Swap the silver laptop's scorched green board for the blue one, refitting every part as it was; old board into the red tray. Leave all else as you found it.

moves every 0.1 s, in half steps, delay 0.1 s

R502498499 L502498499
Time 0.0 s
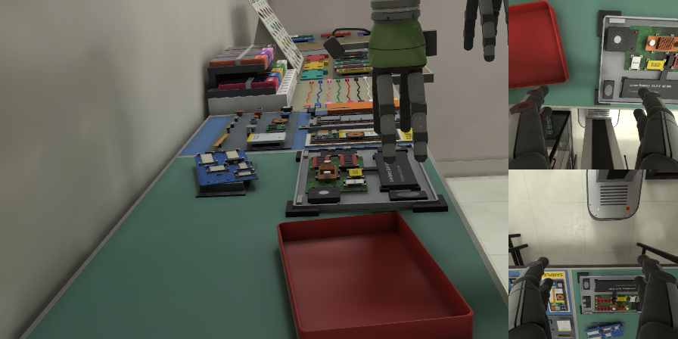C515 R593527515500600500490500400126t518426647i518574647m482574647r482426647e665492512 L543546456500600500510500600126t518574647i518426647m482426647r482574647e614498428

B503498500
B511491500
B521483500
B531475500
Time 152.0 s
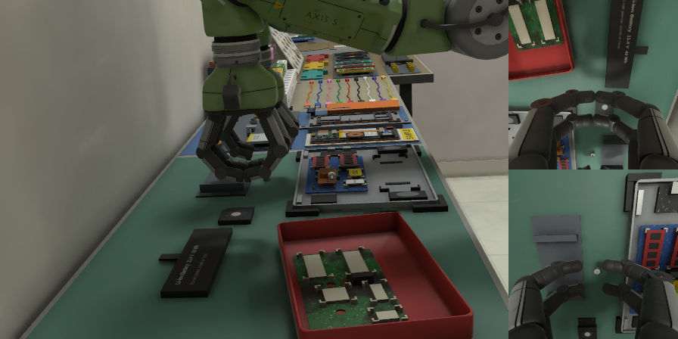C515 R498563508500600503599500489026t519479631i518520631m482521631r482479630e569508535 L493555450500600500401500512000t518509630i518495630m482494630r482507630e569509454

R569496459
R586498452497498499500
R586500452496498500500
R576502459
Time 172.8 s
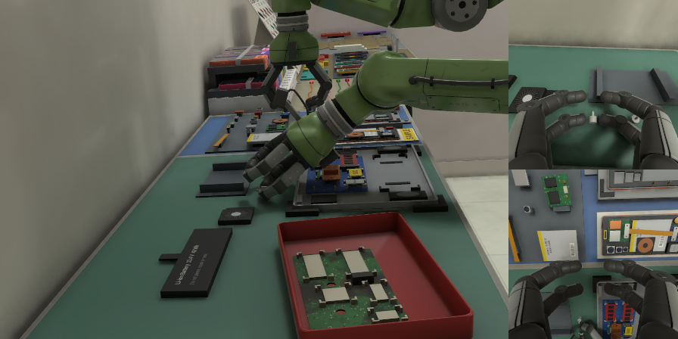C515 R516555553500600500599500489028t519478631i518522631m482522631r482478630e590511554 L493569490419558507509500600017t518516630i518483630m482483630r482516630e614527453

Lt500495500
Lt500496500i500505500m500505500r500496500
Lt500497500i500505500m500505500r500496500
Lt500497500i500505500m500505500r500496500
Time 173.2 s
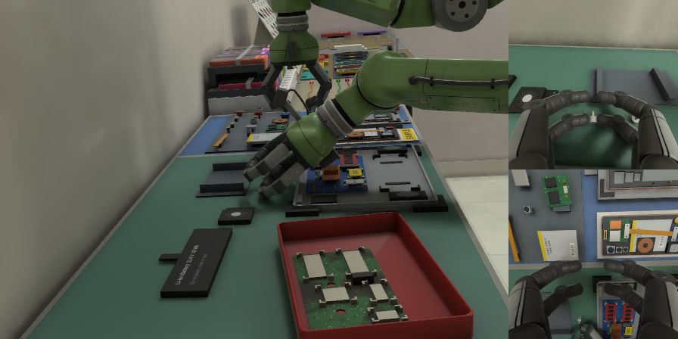C515 R516555553500600500599500489028t519478631i518522631m482522631r482478630e590511554 L493569490419558507509500600005t518510631i518489630m482488630r482513630e614527453

Lt500497500i500505500m500499500r500501500
Lt500496500i500505500r500501500
Lt500496500
Lt500500499i500502498m500503499r500497499
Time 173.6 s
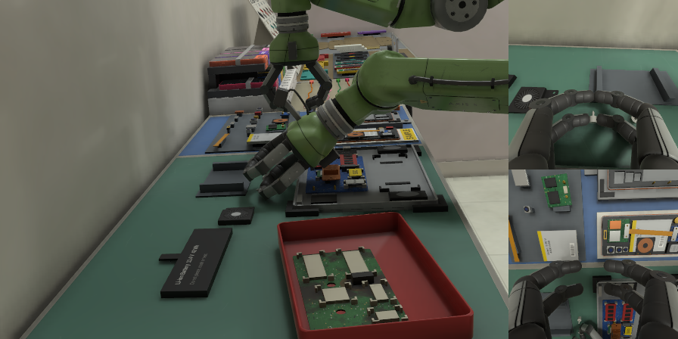C515 R516555553500600500599500489028t519478631i518522631m482522631r482478630e590511554 L493569490419558507509500600000t518507631i518494631m482488630r482513630e614527453

Lt500500498i500503497m500504499r500496499
L502500499t500499498i500504497m500506499r500495499
L502498499m500505499
L502488499i500503499
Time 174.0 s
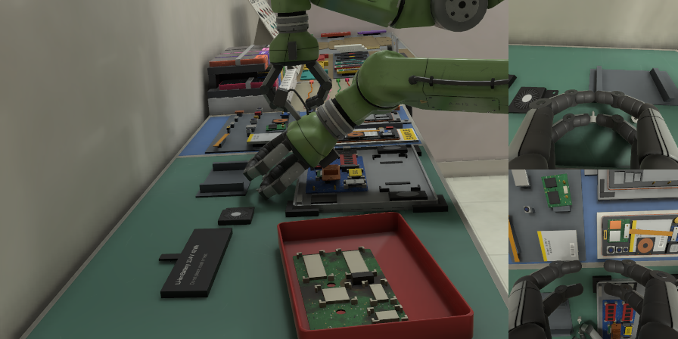C515 R516555553500600500599500489028t519478631i518522631m482522631r482478630e590511554 L493569490419558507509500600000t518508630i518495630m482489630r482512630e614527453

L500480500
L500474500
L502476499
L502484499
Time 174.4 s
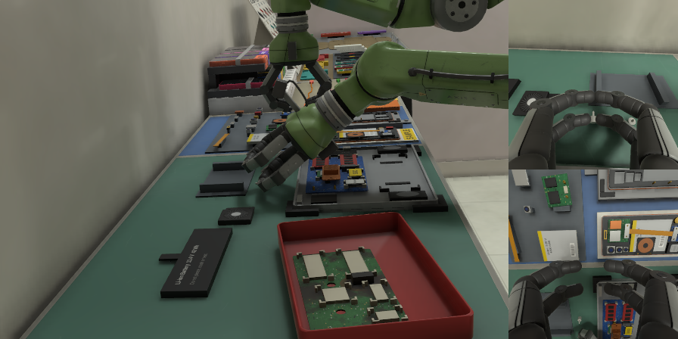C515 R515555553500600500599500489028t519478631i518522631m482522631r482478630e590511554 L493565490419558507509500600000t518508630i518495630m482490631r482511631e614527453

hold
L502498499
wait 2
L504498498501500497500
L507498495499500492500
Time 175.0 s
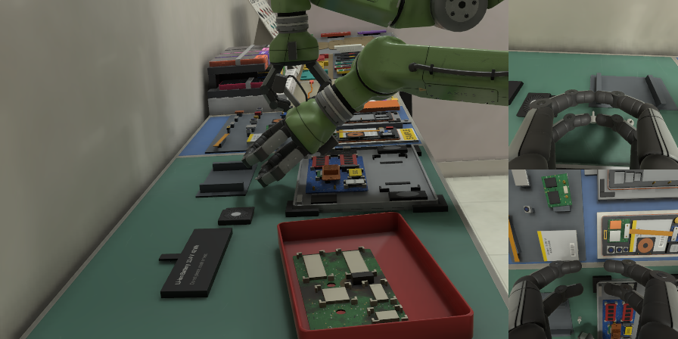C515 R515555553500600500599500489028t519478631i518522631m482522631r482478630e590511554 L493564490419558507509500600000t518508630i518495630m482490631r482511631e614526453

L513496490497500484500
L519494488498500475500
L523494483497500468500
L525496483496502465500
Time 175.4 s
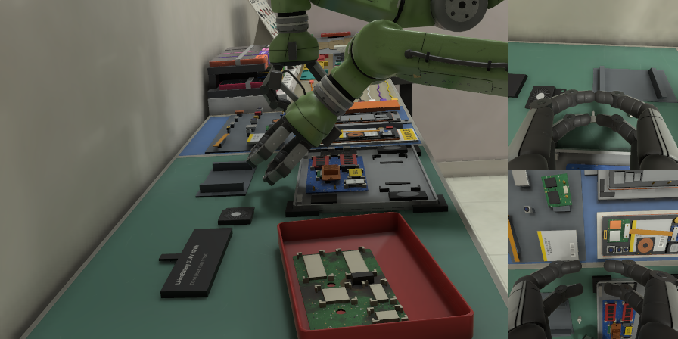C515 R516555553500600500599500489028t519478631i518522631m482522631r482478630e590511554 L496564488428569507509500600000t518508630i518495630m482490631r482511631e613525454

L524496481496502465500
L525494483498500464500
L524496481497500462500
L524498481495500463500t500499499
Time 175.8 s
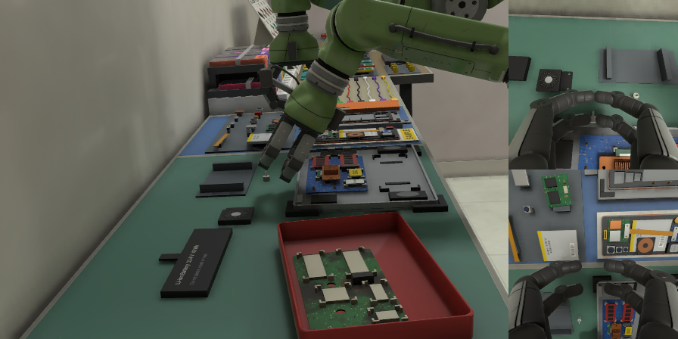C515 R516555553500600500599500489028t519478631i518522631m482522631r482478630e590511554 L502563484448585505510500599000t518508630i518495630m482490631r482511631e608522456

L523502482495500463500i500502498
L518506486495500463500
L511508491496500465500i500502499
L505508496496500471500i500502499
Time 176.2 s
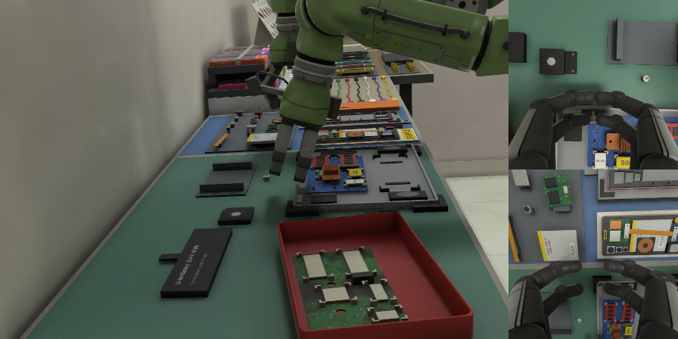C515 R516555553500600500599500489028t519478631i518522631m482522631r482478630e590511554 L507565480473596503511500599000t518508630i518495630m482490631r482511631e598519459

L504508498498500479500
L502504499499500487500
L502500499499500494500
hold
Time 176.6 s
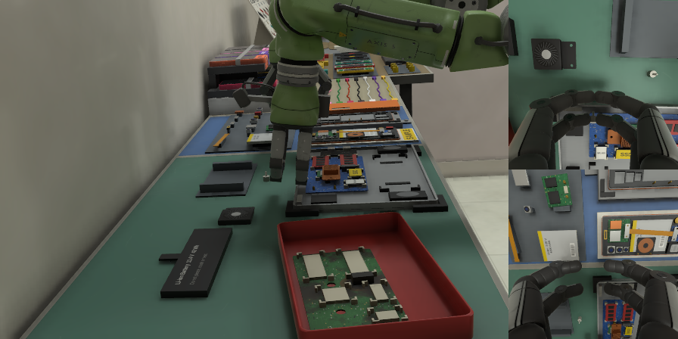C515 R515555553500600500599500489028t519478631i518522631m482522631r482478630e590511554 L507566480487599501511500599000t518508630i518495630m482490631r482511631e590516461

hold
Lt500498499i500503499
L500502500
L501510502
L503516501
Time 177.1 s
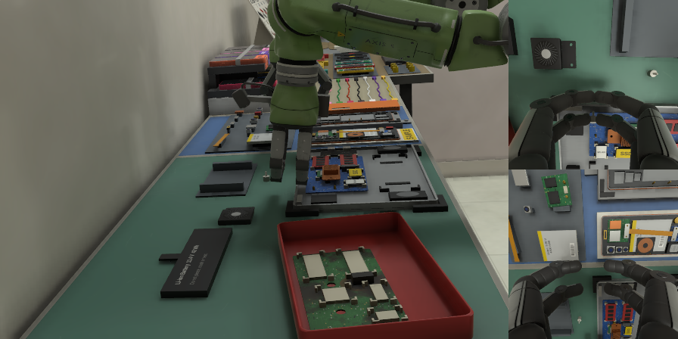C515 R516555553500600500599500489028t519478631i518522631m482522631r482478630e590511554 L507567480487599501511500599000t518508630i518495630m482490631r482511631e590516461

L503516501t500499499i500502498
L502514499
L502510499
Li500502499
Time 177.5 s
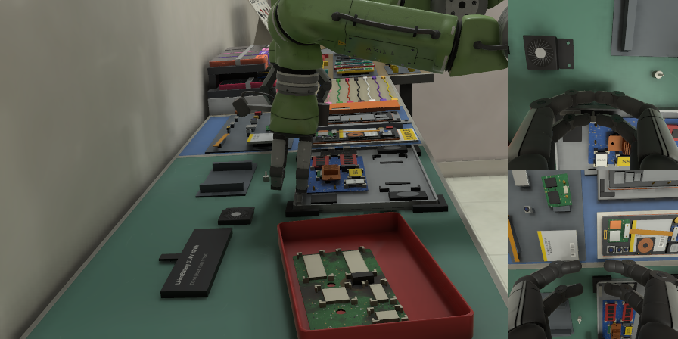C515 R515555553500600500599500489028t519478631i518522631m482522631r482478630e590511554 L507570480487599501511500599000t518508630i518495630m482490631r482511631e590517461

hold
hold
Lt500499500i500501500m500503499r500497499
Lt500504500i500495500m500499499r500501499
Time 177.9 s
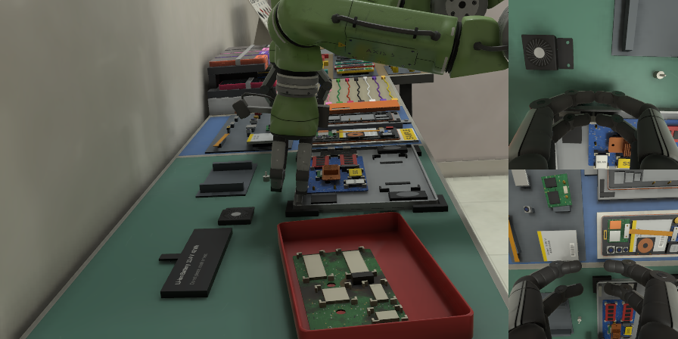C515 R516555553500600500599500489028t519478631i518522631m482522631r482478630e590511554 L507570480487599501511500599000t518508630i518495630m482490631r482511630e590517461

Lt500509501i500489501m500494500r500505500
Li500489500m500493500r500506500
Lt500506501m500493501r500505501
Lt500502500i500496500m500494501
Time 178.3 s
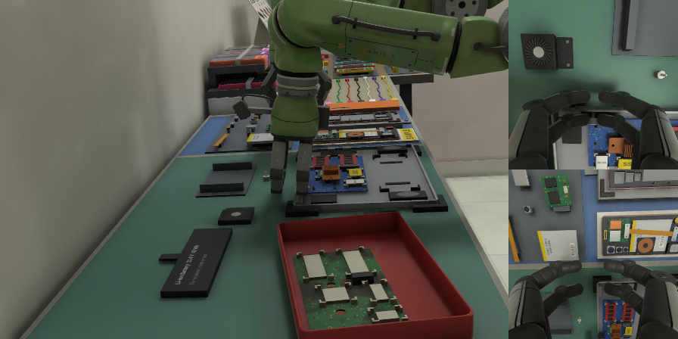C515 R515555553500600500599500489028t519478631i518522631m482522631r482478630e590511554 L507571480487599501511500599013t518515631i518486630m482486630r482515630e590517461

Lm500495501
Lr500501500
Lm500496502
hold
L502494499
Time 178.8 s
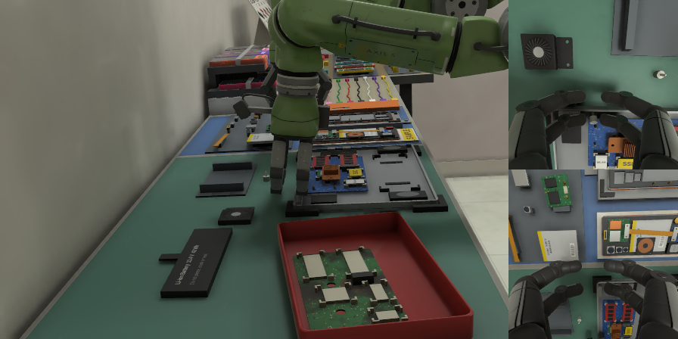C515 R516555553500600500599500489028t519478631i518522631m482522631r482478630e590511554 L507570480487599501511500599019t518517631i518483630m482483630r482517630e590517461

L502484499
L502476499m500499501
L502474499m500502500
L500478500m500503499
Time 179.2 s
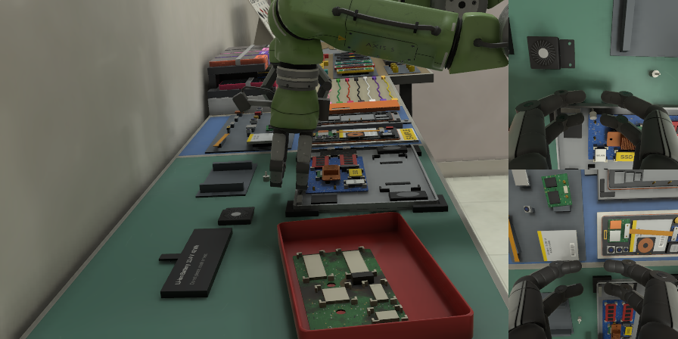C515 R515555553500600500599500489028t519478631i518522631m482522631r482478630e590511554 L507567480487599501511500599019t518517631i518483630m482480631r482518630e590516461

L501488502
hold
L502498499
hold
L502498499501500502500t500499499i500502499m500502499r500498499
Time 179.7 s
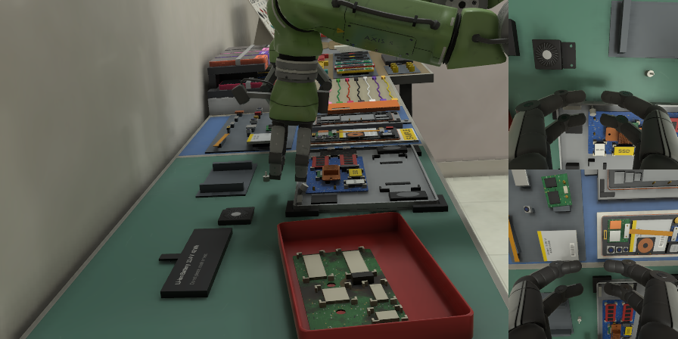C515 R515555553500600500599500489028t519478631i518522631m482522631r482478630e590511554 L507565480487599501511500599019t518517631i518483630m482482631r482518630e589515461

L502498499501498506500t500497498i500505498m500505498r500495498
L504498498500496511500t500499500i500501500m500501500r500499500
L504498500499494518500i500499501
L506498499500492526500t500501501
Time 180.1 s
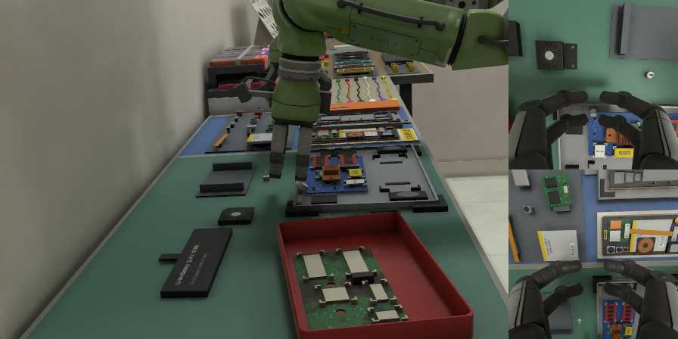C515 R515555553500600500599500489028t519478631i518522631m482522631r482478630e590511554 L507565480483599501510500600014t518515629i518485629m482485629r482515629e592516460

L506498498500492530500
L506496498501490532500
L506496498502490534500
L506496498500490535500
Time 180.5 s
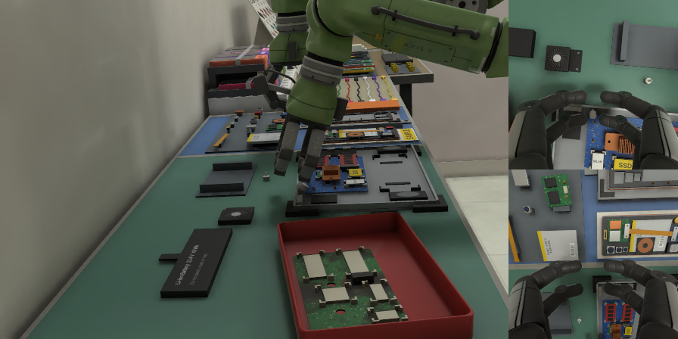C515 R516554553500600500599500489028t519478631i518522631m482522631r482478630e590511554 L508564480463593500503502600017t518516630i518484630m482484630r482516630e603520457

L506496498500490535500
L504498498501490532500
L504498500501492528500
L504498500501494522500
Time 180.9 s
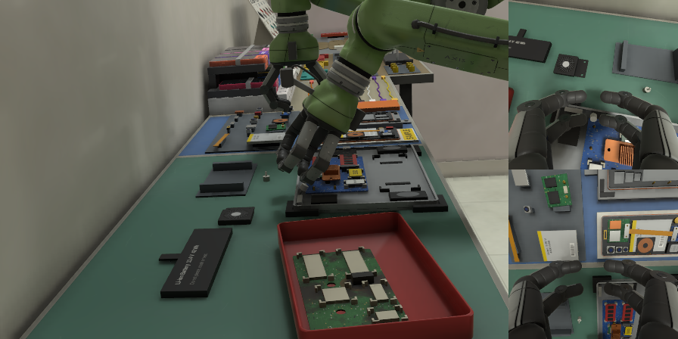C515 R516555553500600500599500489028t519478631i518522631m482522631r482478630e590511554 L508563479441581496495501600017t518516630i518483630m482484630r482516630e615523453

L503498501500496515500
L502498499499498509500
hold
hold
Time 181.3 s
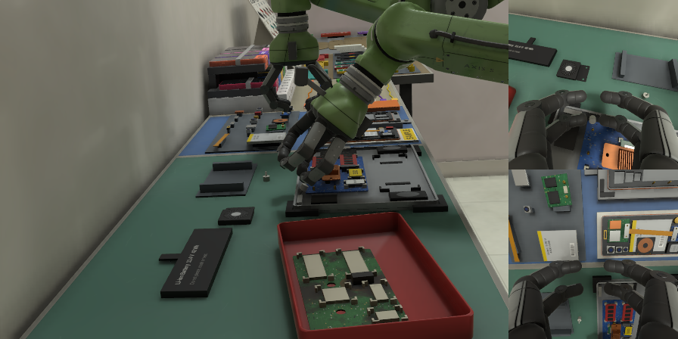C515 R516555553500600500599500489028t519478631i518522631m482522631r482478630e590511554 L508563479432573494491500600017t518516630i518483630m482484630r482516630e620523450

L502510499
L502520499
L503522501
L503518501
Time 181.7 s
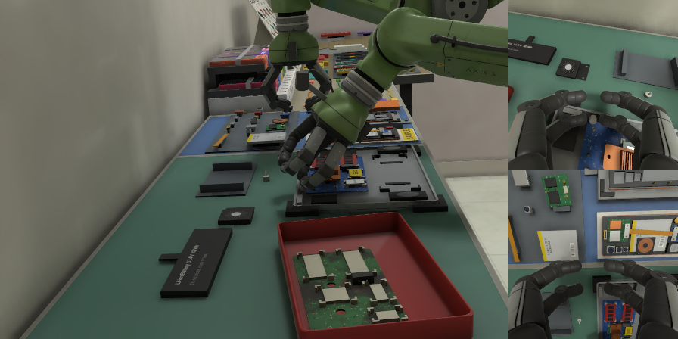C515 R516555553500600500599500489028t519478631i518522631m482522631r482478630e590511554 L508565479432573494491500600017t518516630i518483630m482484630r482516630e620524450

L502510499
hold
hold
hold
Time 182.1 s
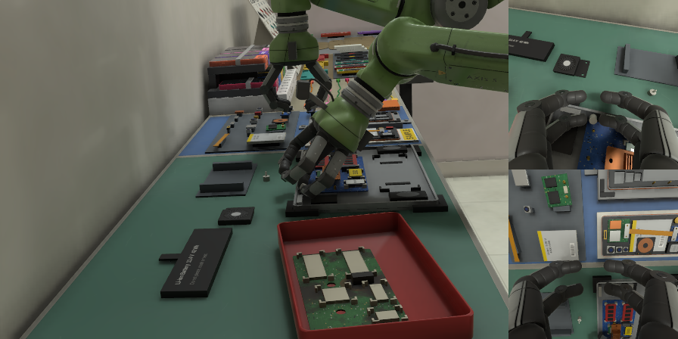C515 R516555553500600500599500489028t519478631i518522631m482522631r482478630e590511554 L508568479432573494492500600017t518516630i518483630m482484630r482516630e620524450

Lt500495500i500505500m500505500r500496500
hold
Lt500495500i500505500r500495500
Lt500497500i500505500m500505500r500495500
Lt500497500i500505500m500500501r500501500
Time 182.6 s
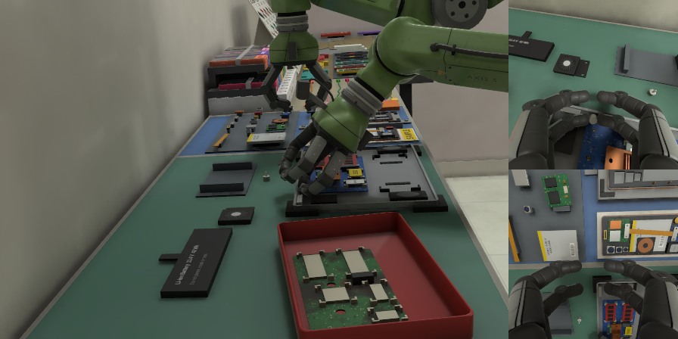C515 R516555553500600500599500489028t519478631i518522631m482522631r482478630e590511554 L508567479432573494492500600007t518511630i518488630m482488631r482513631e620524450

Lt500497500i500505500m500499500r500501500
Lt500496500i500505500m500500499
Lt500496500i500504500m500500499
Lt500501500i500501500m500501500r500499500
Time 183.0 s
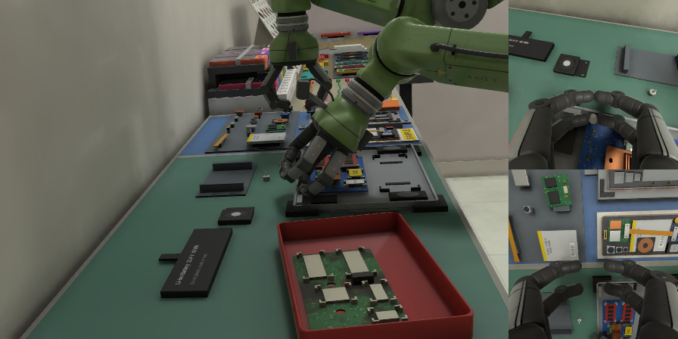C515 R516555553500600500599500489028t519478631i518522631m482522631r482478630e590511554 L508567479432573494492500600000t518507631i518494631m482488631r482513631e620524450

Lt500500498i500503497m500504498r500496498
Li500503497
Lt500496497i500506496m500508496r500493496
Lt500499500i500502499m500503499r500497499
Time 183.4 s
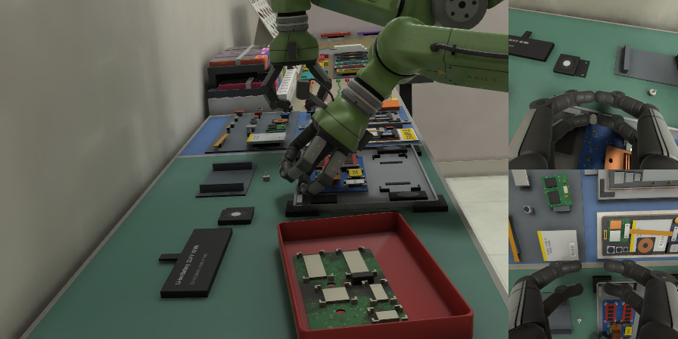C515 R516555553500600500599500489028t519478631i518522631m482522631r482478630e590511554 L508567479432573494492500600000t518508630i518495630m482489630r482512630e620524450

Lt500499500
L503494501
L503486501
L502480499
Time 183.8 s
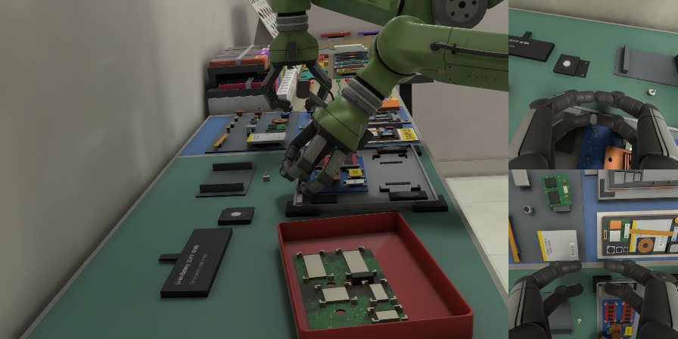C515 R516555553500600500599500489028t519478631i518522631m482522631r482478630e590511554 L508567479432573494492500600000t518508630i518495630m482489630r482512631e620524450

L502478499
L502480499
L500482500
L500486500
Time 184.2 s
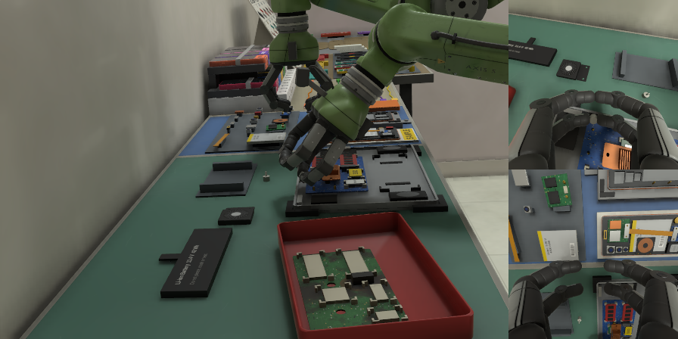C515 R516555553500600500599500489028t519478631i518522631m482522631r482478630e590511554 L508563479432573494492500600000t518508630i518495630m482489630r482512631e620523450

L502492499
hold
hold
hold
L503498503501496497500
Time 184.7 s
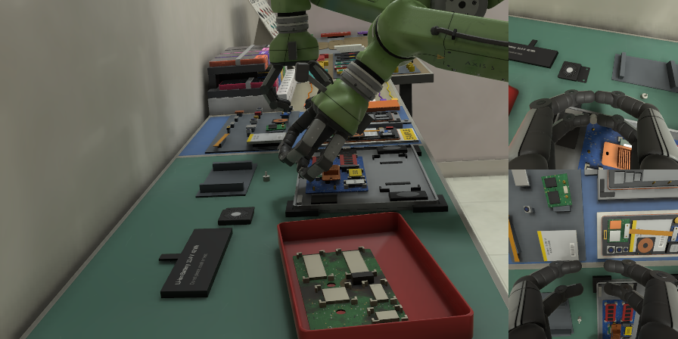C515 R516555553500600500599500489028t519478631i518522631m482522631r482478630e590511554 L508561479432573494492500600000t518508630i518495630m482489630r482512631e620523450

L507498506503492497500
L509498511507484495500
L513498514509474492500
L516496517510468489500
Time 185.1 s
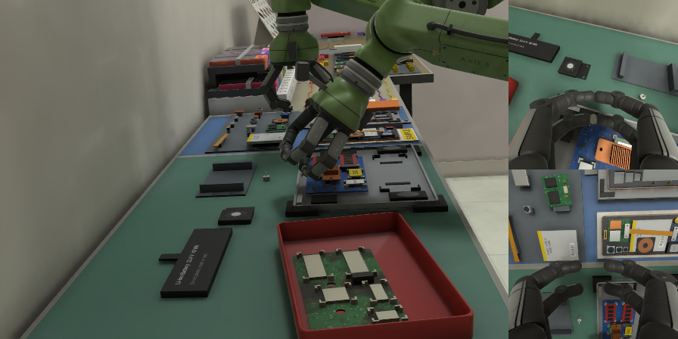C515 R516555553500600500599500489028t519478631i518522631m482522631r482478630e590511554 L509561481435575491483497598000t518508630i518495630m482489630r482512631e618523450

L519496518512466486500
L519498518512466486500
L519496518512466488500
L519496518512466488500
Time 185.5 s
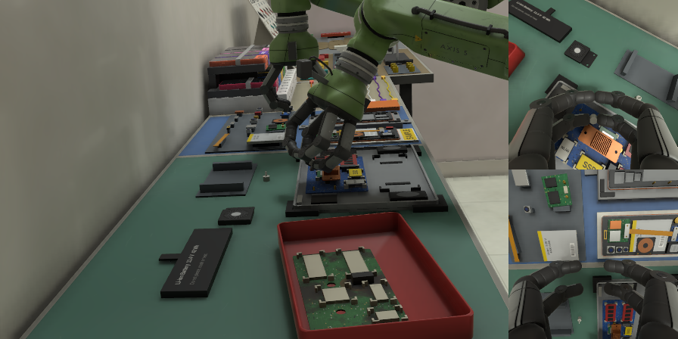C515 R515555553500600500599500489028t519478631i518522631m482522631r482478630e590511554 L513561484446582482458492590000t518508630i518495630m482489630r482512631e611523453

L517496519513464486500
L519498518513464486500
L519496518512466488500
L519496518512466488500
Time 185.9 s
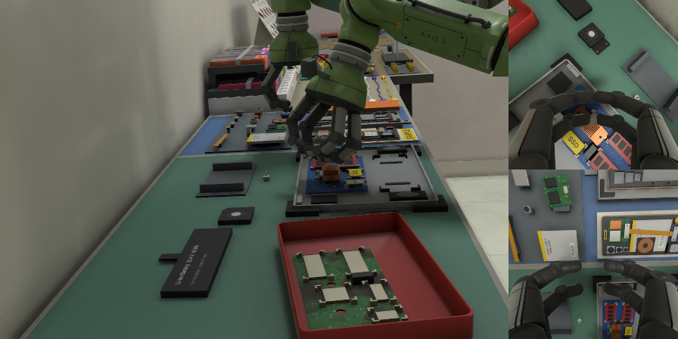C515 R515555553500600500599500489028t519478631i518522631m482522631r482478630e590511554 L517561488459589478435489575000t518508630i518495630m482489630r482512631e605521458

L519498518512464486500
L519498518512464486500
L517500519513466486500
L516502517514466487500
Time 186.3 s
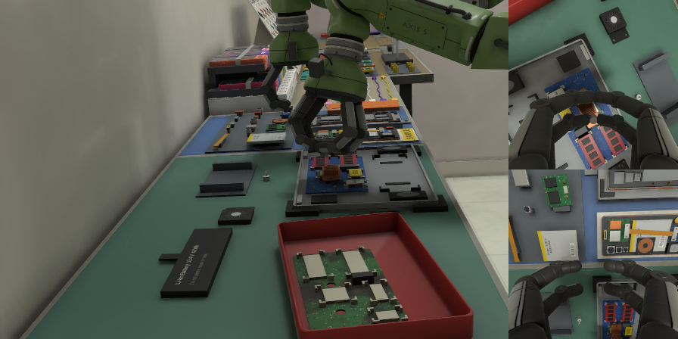C515 R516555553500600500599500489028t519478631i518522631m482522631r482478630e590511554 L521560492474594477416490554000t518508630i518495630m482489630r482512631e599520462

L514504513512466488500
L512506508512466486500
L509508507512466488500
L506510504512468488500
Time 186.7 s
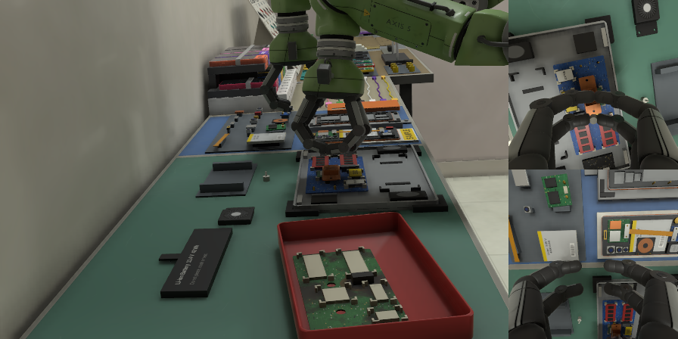C515 R516555553500600500599500489028t519478631i518522631m482522631r482478630e590511554 L524562495488598481405494530000t518508630i518495630m482489630r482512631e594518465

L503510503510472489500
L503508501508480492500
L502506499505488496500
hold
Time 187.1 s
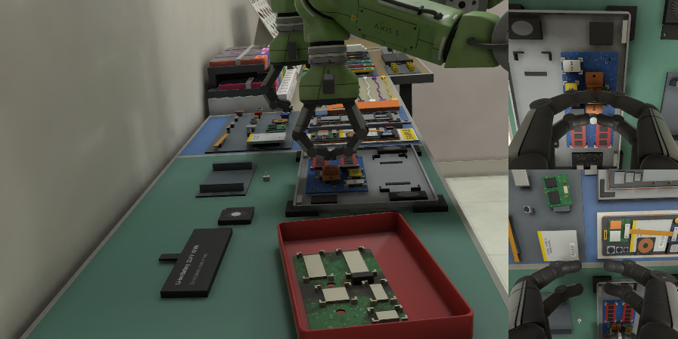C515 R515555553500600500599500489028t519478631i518522631m482522631r482478630e590511554 L525564496498599487401500511000t518508630i518495630m482489630r482512631e591518466

hold
L502498499500500500500
hold
L502500499
L502506499
L501510497
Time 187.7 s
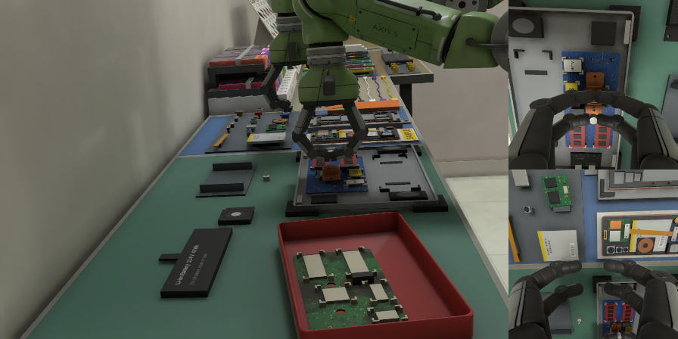C515 R516555553500600500599500489028t519478631i518522631m482522631r482478630e590511554 L525564496499599487400500510000t518508630i518495630m482489630r482512631e591518466

L501510497498502501500
L502506499496500502500
L503504501496500502500
L502504499
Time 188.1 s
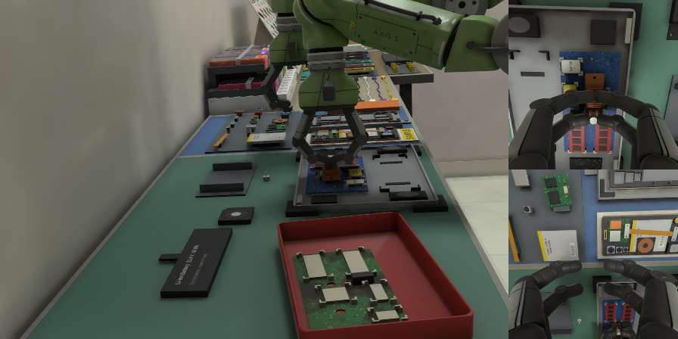C515 R515555553500600500599500489028t519478631i518522631m482522631r482478630e590511554 L525566496498599486401500510000t518508630i518495630m482489630r482512631e591519466

L502504499496500500500
L502502499494500501500
L503502501487500501500
L503502503484500503500
